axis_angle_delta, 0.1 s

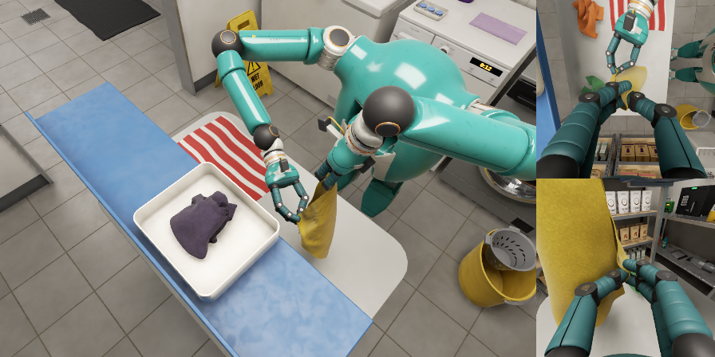R 508 36 1056, 42 88 -21, 90 -43 2, 0, tips 0 -3 145, 12 4 146, -12 3 147. L 475 70 1233, 3 -24 -97, -100 7 -4, 0, tips 0 2 144, 12 0 147, -12 -3 147. Base. Camera 845 239 1809, -41 -37 -83, -70 72 2

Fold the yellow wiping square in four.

right position: -0.2 -0.3 0.0; rotation: -0.84 0.36 0.41 1.3; thumb: 0.0 3.1 -2.3; index: 0.0 -2.4 -1.5; middle: 0.0 -2.6 -1.6
left position: 0.0 0.1 -0.2; rotation: 0.03 0.17 0.99 6.1; thumb: 0.0 -2.8 -2.0; index: 0.0 2.4 -1.5; middle: 0.0 2.5 -1.6
base: 0.0 0.0 0.0
